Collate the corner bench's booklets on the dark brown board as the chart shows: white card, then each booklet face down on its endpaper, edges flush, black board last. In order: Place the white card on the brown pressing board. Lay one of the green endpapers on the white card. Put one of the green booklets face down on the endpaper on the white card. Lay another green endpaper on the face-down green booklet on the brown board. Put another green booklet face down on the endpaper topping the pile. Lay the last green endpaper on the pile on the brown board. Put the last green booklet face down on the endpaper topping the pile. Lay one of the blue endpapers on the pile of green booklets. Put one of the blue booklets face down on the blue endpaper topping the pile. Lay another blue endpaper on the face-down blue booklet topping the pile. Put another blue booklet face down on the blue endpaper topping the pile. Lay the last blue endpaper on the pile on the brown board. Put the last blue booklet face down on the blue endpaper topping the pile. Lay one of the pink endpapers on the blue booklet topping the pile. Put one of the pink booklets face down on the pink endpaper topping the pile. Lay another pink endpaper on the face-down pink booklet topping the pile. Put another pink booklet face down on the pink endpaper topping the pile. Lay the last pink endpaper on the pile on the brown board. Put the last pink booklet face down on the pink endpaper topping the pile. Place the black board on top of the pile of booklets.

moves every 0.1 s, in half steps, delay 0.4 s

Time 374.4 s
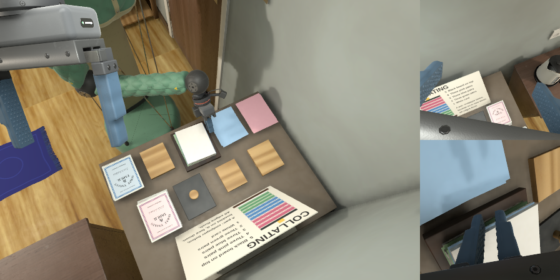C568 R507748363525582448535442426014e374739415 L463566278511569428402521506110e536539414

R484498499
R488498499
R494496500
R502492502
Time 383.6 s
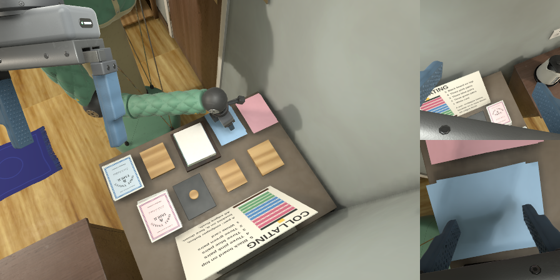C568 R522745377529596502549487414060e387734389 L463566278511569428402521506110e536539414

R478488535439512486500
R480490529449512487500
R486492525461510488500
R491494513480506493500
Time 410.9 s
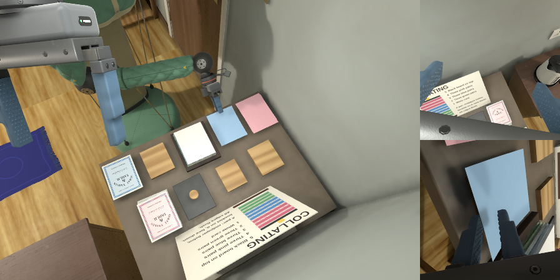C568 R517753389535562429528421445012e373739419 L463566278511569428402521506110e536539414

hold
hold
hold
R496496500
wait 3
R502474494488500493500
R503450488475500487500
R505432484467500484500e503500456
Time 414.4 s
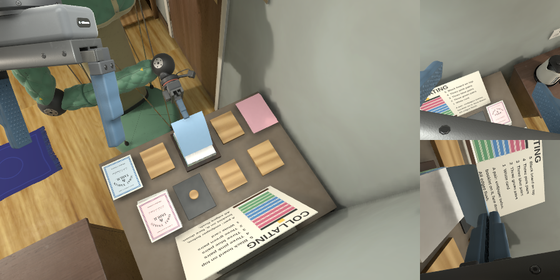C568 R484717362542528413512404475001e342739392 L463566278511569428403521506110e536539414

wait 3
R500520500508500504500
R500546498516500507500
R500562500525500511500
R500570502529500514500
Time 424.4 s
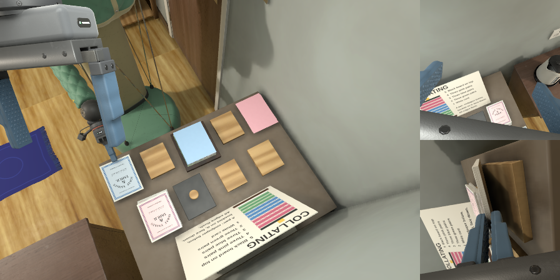C568 R413748330542533415485594529005e312718476 L463566277511569428402521506110e536539414

R525422509481490523500e476510463
R535422514478486533500e479514457
R545434521473482546500e481518449
R556448531468480558500e486524439
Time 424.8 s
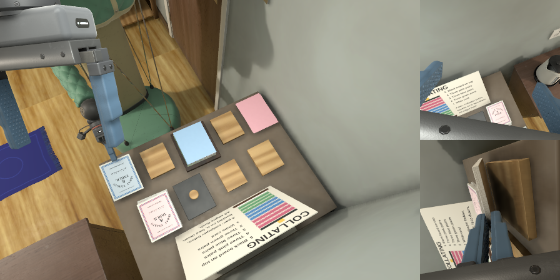C568 R414743330542532415481595526005e310718474 L463566278511569428403521506110e536539414

R573454540462476570500e489532423
R583458545459474581500e498538408
R591462546453472589500e512540397
R593470548454470591500e526542396
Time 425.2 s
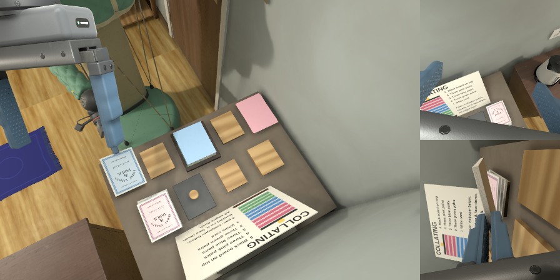C568 R422729334542529414453588506005e306721465 L463566277511569428403521506110e536539414

R589480547455470591500e536540402
R581492543457472587500e543534413
R579498543455472587500e549532419
R577508541455474587500e553528425
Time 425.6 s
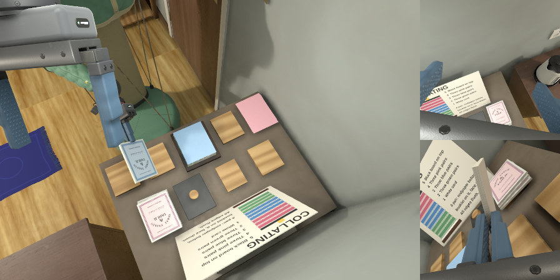C568 R439721343541527413414542472005e307728447 L463566277511569428403521506110e536539414

R579514541455474591500e560526428
R577518539455474589500e562522436
R573522540457474589500e563520442
R566524538459476583500e561516448
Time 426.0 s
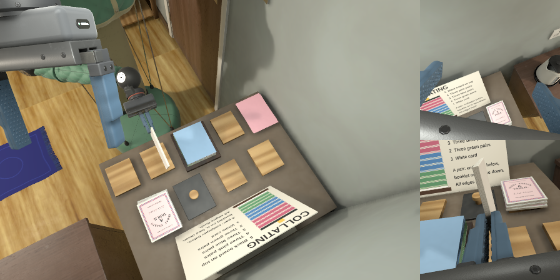C568 R456720352542525413417473452005e316735431 L463566277511569428403521506110e536539414

R562522534463478576500e559512456
R552520529468482566500e554510465
R539514522475486550500e544506473
R525508514484492533500e531504480
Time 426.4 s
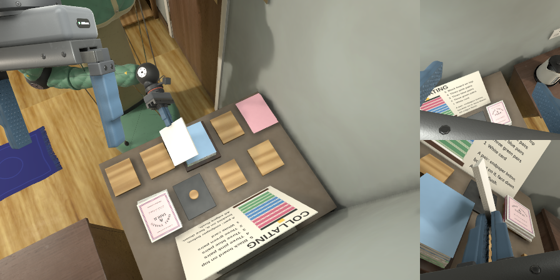C568 R470724359542524412455421457005e325738422 L463566278511569428403521506110e536539414

R511502509493496514500e517502489
hold
hold
hold
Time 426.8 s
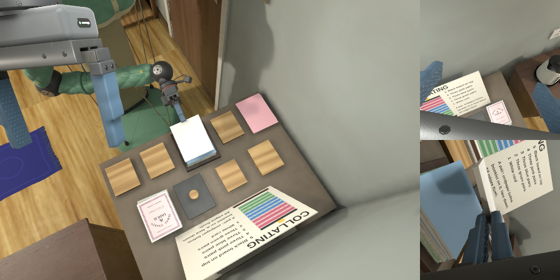C568 R482729365542523412503403476005e334740415 L463566278511569428402521506110e536539414

hold
R498514502494500498500
R498530502490500497500
R498540504488500495500
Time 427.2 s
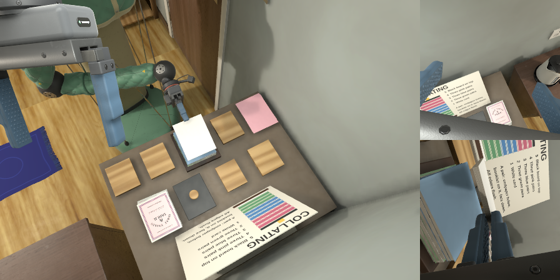C568 R483729366542523412510403479005e336740415 L463566278511569428403521506110e536539414

R498538504490500495500
R498534502
R498524500
R498512502
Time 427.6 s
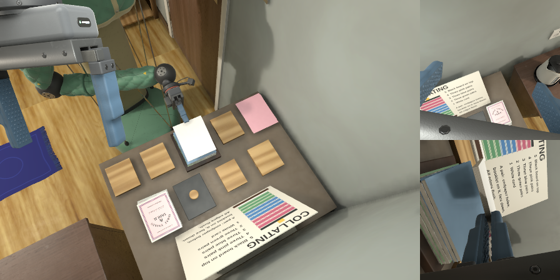C568 R483735366542517411507401485005e334740413 L463566278511569428402521506110e536539414

hold
hold
hold
R500498500500500500515
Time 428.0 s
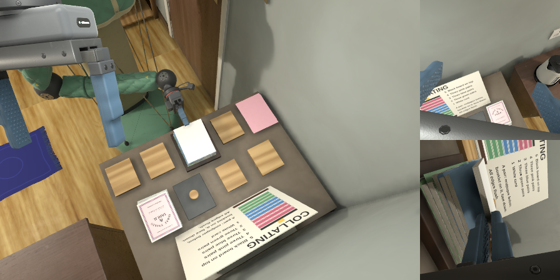C568 R483740366542514411506401487005e333740412 L463566278511569428403521506110e536539414

R500498500500500500509
hold
R498498502
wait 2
R498498502508500504500
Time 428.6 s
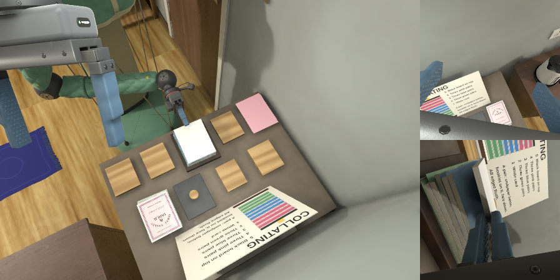C568 R483740366542514410506401488007e333740412 L463566278511569428403521506110e536539414

R498502502525500511500
R498504504539500518500e524502531
R498504506548500523500
R495502512541500520500
R491496521527500512500
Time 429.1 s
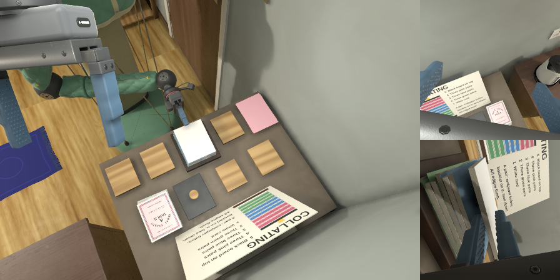C568 R483741366542516411507401485014e333740413 L463566278511569428403521506110e536539414

R491482521519500509500
R495462508517500509500
R498446500518500507500
R502440498516500507500
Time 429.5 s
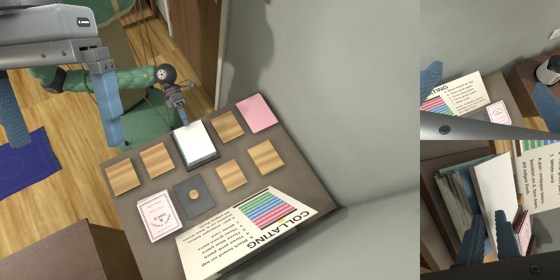C568 R482742368537549421521413456014e338740422 L463566278511569428402521506110e536539414

R500450498512500505500
R500474500
R498492502
hold
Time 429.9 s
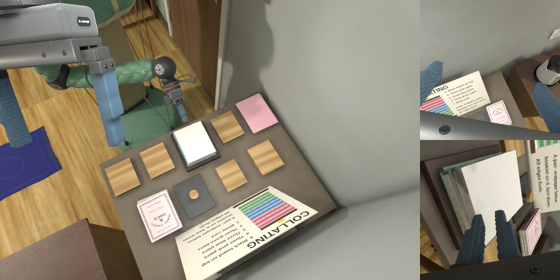C568 R481734369534561429526421445014e345740425 L463566278511569428402521506110e536539414

hold
hold
Re507502486
Re503504454
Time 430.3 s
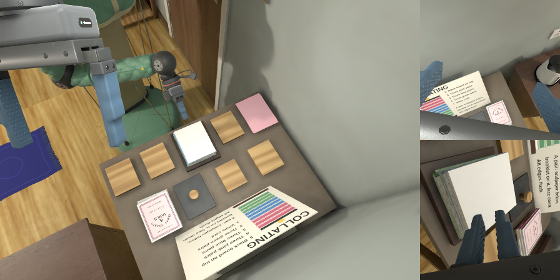C568 R482729369533564431528423442014e347740426 L463566278511569428402521506110e536539414

Re501504424
Re502502410
Re504500406
R498496500e506496407
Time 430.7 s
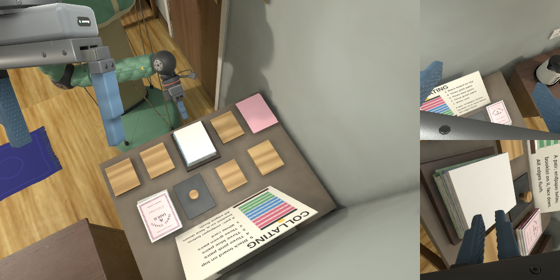C568 R482729369533564431527423442014e347740425 L463566278511569428402521506110e536539414

Re508494409
R500496502e511490411
Re513488411
R508498504504500502540e523488424
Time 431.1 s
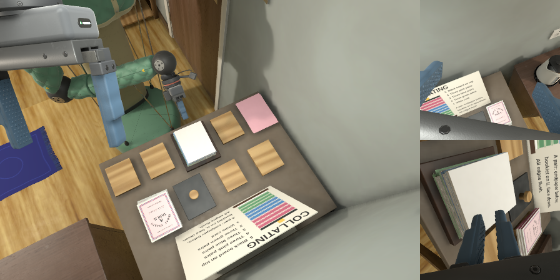C568 R481729369533564431527423442014e346741404 L463566277511569428402521506110e536539414

R530498506512496503540e546494463
R559496510522494505540e572500498
R581494517530492506540
R593494518534490506540
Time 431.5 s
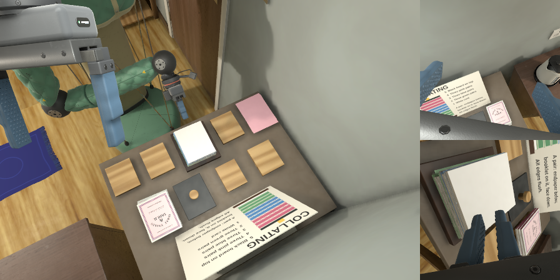C568 R482729369533564431527423442014e347739391 L463566278511569428403521506110e536539414

R601494520539490508540
R605494520541492508521
R603494520540492506500
R601498520540492504500e615472511
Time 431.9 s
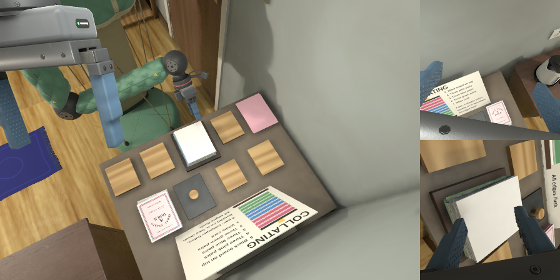C568 R495729371533576444533435431068e360738388 L463566277511569428403521506110e536539414

R603506520542494503500e604464468
R603518520542494503500e596454426
R607532515542496505500e592450428
R609544515544496505500e591446440
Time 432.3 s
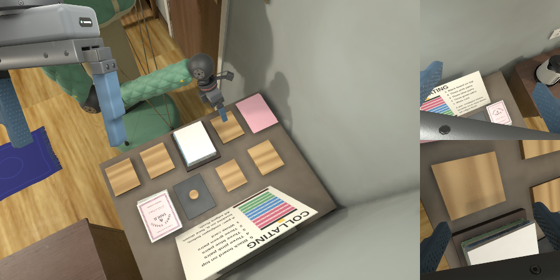C568 R520729375531591474541462417100e389734395 L463566278511569428402521506110e536539414

R603550518542498503500e584448457
R593548516538500502500e578446457
R573540514530500502500e567454474
R549526509522500501500e549464481
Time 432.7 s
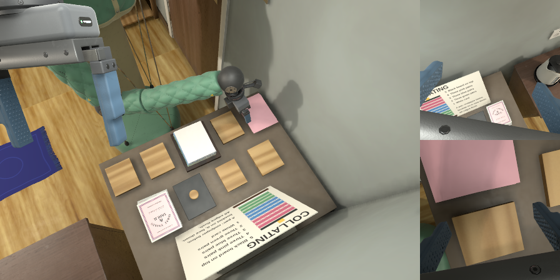C568 R543736380527596504545491411100e409725383 L463566278511569428402521506110e536539414

R524514505e529478486
hold
R496498498
hold
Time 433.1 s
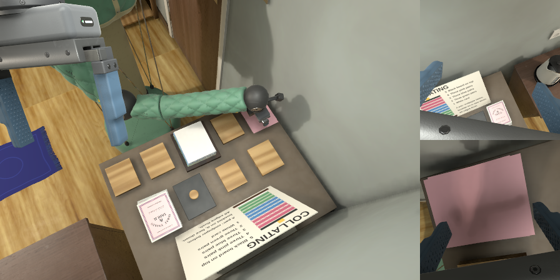C568 R559744382524594524546511412100e420717378 L464566278511569428402521506110e536538414

R498498500500500500500
R498498500
R500506498
R502520496
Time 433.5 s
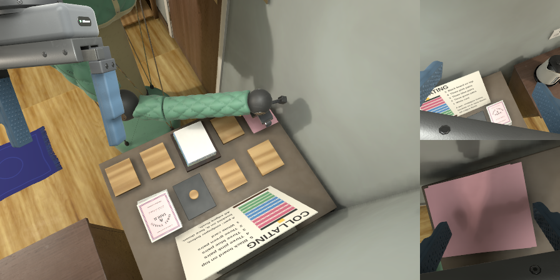C568 R561745383524593527546514412100e422715377 L463566278511569428403521506110e536538414

R504530496
R504534498500502500500
R502532500
R496528502
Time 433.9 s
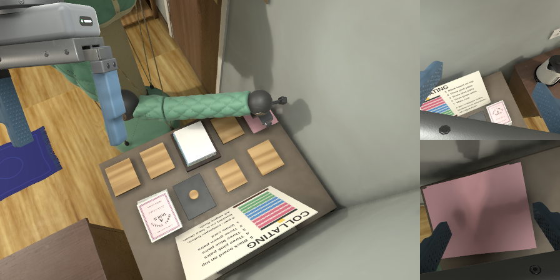C568 R561747382524593527546514412100e422715377 L463566278511569428402521506110e536539414

R494516506
R493504508
R493490510
R493480508
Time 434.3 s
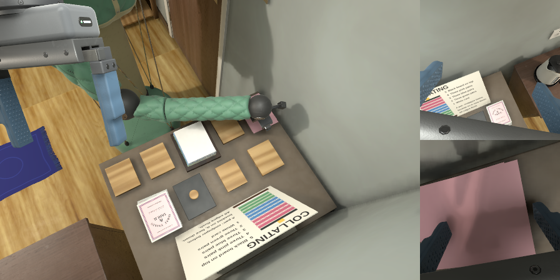C568 R562755382524593527545514412100e422716378 L463566278511569428402521506110e536538414

R493478512
R487486521
R486494527
R484496527e496500492
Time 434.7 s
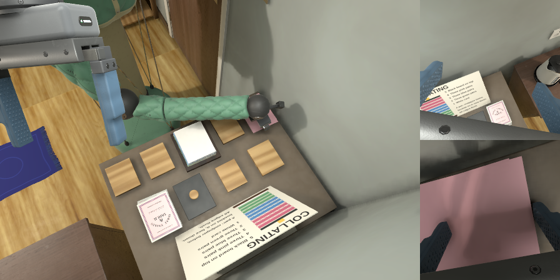C568 R561754384524593527545514412100e421716378 L463566278511569428402521506110e536538414

R491492515e501492476
R498488496e508484467
R502478492498500500500e514484473
R498468498494498498460
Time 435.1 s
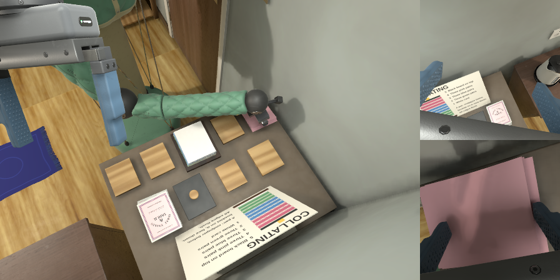C568 R559753388524593527545514412100e420718380 L463566278511569428402521506110e536539414

R491464519480498497460
R480470535464500494460
R475476548449502491460
R471482548441502492460
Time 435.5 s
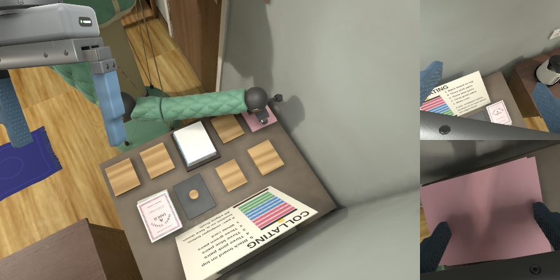C568 R559749388525594525545512412100e420717374 L463566278511569428402521506110e536539414

R473484548433504492460
R475484546429508490500
R477486544431510488500
R477488542435512488500
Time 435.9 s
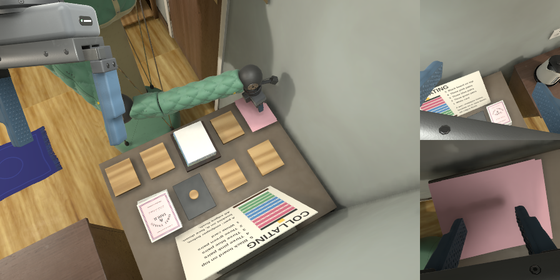C568 R555745395529596499544485412049e417718374 L463565278511569428402521506110e536539415

R480490531447512489500
R484490525459510490500
R489492517474506496500
hold
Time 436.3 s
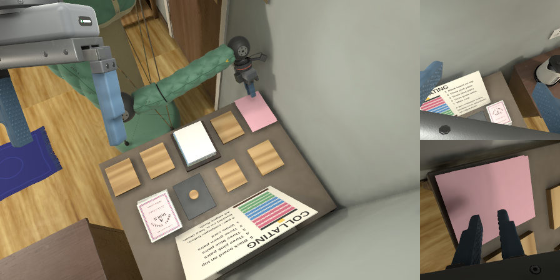C568 R550742406535577447535437431020e420717376 L463566278511569428402521506110e536539414

R496496500498502500500
hold
hold
R496512504
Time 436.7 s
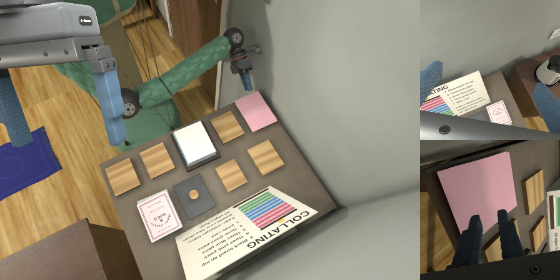C568 R548741409535563431529422444020e423715378 L463565278511569428402521506110e536539414

R495532510498500498500
R493546512
R493550510
R494548504e499502510
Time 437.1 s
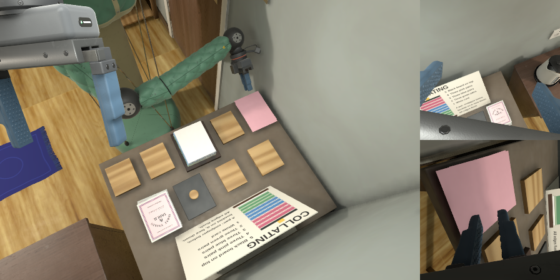C568 R548742409535563431529422444020e423716379 L463566278511569428402521506110e536539414

R498540498e502498504
R503524490
R505510486500500500500
R505494486
